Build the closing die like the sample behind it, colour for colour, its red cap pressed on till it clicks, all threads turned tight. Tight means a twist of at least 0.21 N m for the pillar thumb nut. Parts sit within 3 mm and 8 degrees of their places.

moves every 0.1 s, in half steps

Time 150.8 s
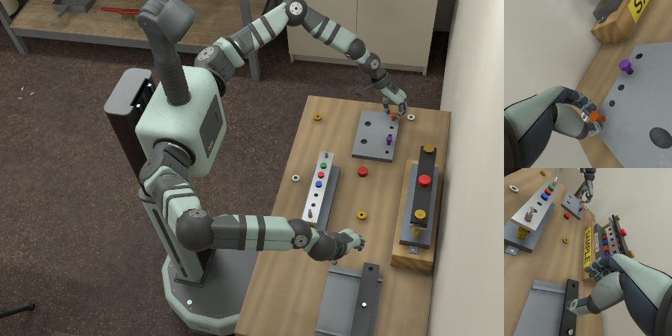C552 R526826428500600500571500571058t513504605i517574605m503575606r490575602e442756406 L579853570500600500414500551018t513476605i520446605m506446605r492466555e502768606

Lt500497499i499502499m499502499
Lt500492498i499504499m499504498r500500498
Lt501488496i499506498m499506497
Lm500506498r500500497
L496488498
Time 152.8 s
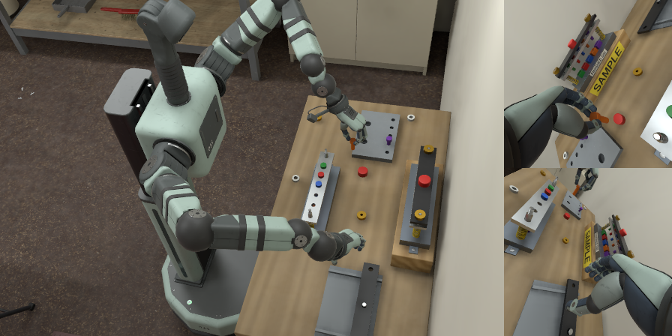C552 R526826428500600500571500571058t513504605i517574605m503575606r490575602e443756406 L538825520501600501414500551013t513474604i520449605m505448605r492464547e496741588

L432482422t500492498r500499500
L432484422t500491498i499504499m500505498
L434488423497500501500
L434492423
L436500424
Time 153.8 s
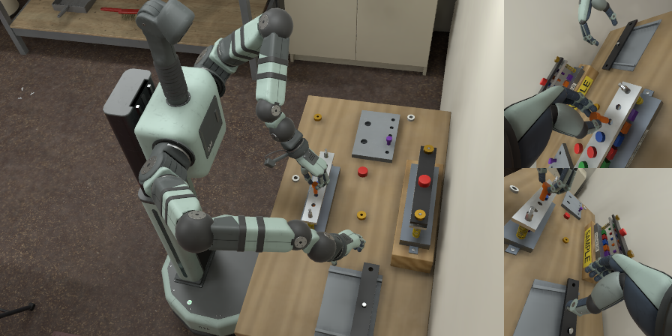C552 R526826428500600500571500571058t513504605i517574605m503575606r490575602e443756406 L510826484501600501414500551013t512474604i520449605m506448605r492463547e490735548

Lt501495499e504504497
Lt501492498i499503499m499504498
Lm499504499
Lt500493498i500503499r500500499
Lm500503499
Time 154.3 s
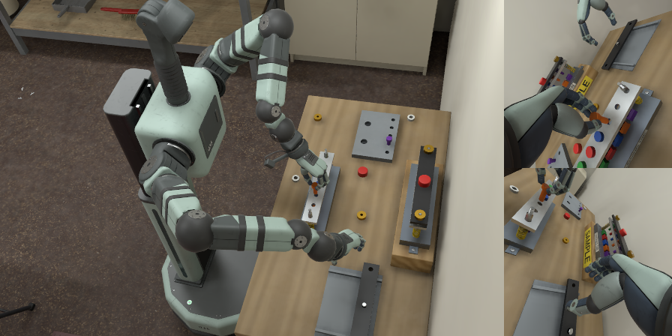C552 R526826428500600500571500571058t513504605i517574605m503575606r490575602e443756406 L509827484501600500414500551013t512474604i520449605m505448605r492464548e491735548

hold
Lt500494498
hold
Lt501495499r500500501
L500498504t501494499
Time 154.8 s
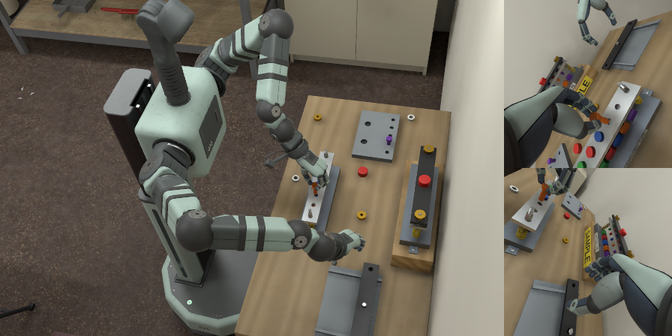C552 R526826428500600500571500571058t513504605i517574605m503575606r490575602e443756406 L509827484501600500414500551013t512474604i520449605m505448605r492464547e491735548

Lt501493499m500504499
Lt500492498i499504499r500499499
L498500504t500493498
Lt500495499i499503499
Lt500497499i500502499m500502499r500501501
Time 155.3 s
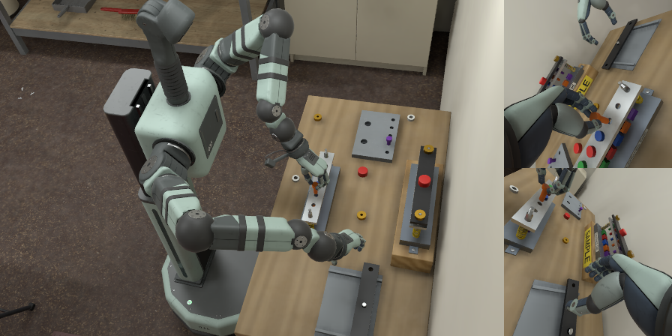C552 R526826428500600500571500571058t513504605i517574605m503575606r490575602e443756406 L510827485501600500414500551013t512474604i520449605m505448605r492464547e491735549

L499502502499500502500t500498499r500501503
L502504501500500504500i500501500r500502504
L502506501500500504500
L499508502t501493499i499502500m500503499
L498510504t501492498i499504499m500504499r500499499
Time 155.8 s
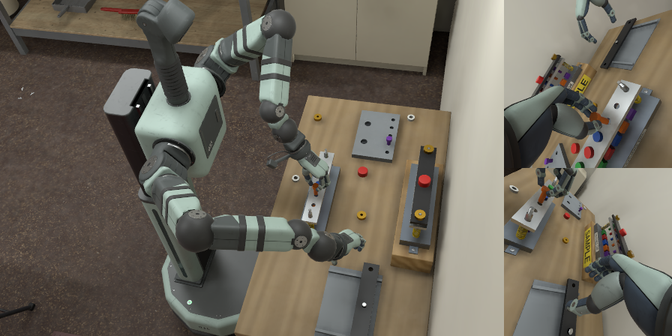C552 R526826428500600500571500571058t513504605i517574605m503575606r490575602e443756406 L510828484498600500414498551014t512475604i520449605m505448605r492466551e492736549

L496510503
L496508503r500499498
L498506504t500495499i500503499m500503499
Lt500496499i500502499
Lt500497499r500500501
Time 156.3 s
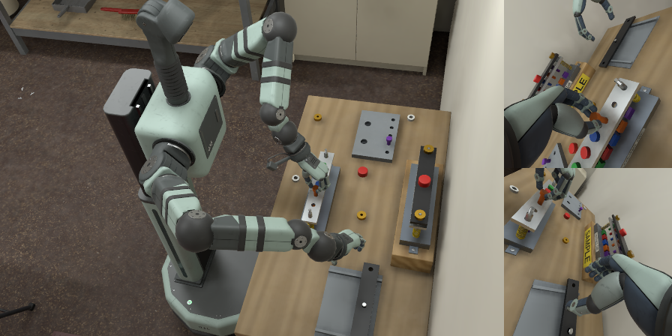C552 R526826428500600500571500571058t513504605i517574605m503575606r490575602e443756406 L510831484498600500414498551013t512474604i520449605m505448606r492465549e493737548

Lm500502499
Li499501500r500501502
L499500502t501494499i499502500m500503499
L499508502t501493499r500501500
L499516502i500503499m500504499r500500499
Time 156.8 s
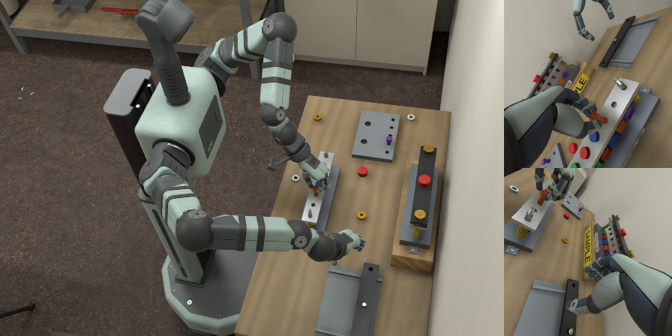C552 R526826428500600500571500571058t513504605i517574605m503575606r490575602e443756406 L510832484498600500414498551013t513474604i520449606m505448605r492465551e493738547

L499522502r500499498
L499524502t500496499m500503499r500499499
L496520503t500497499i499501499m500502499
L496512503t500498499r500501502
L498506504m500501499
